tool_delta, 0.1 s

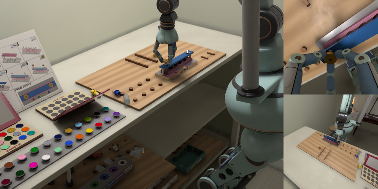R 99 689 1497, 0 100 0, 97 0 -25, 21, tips 0 -19 145, 17 9 145, -16 9 145. Base. Camera 779, -1 50 87, 100 1 0

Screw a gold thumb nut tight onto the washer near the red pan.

R500499501500500492486t500501499i499499500m501499500 B500500500
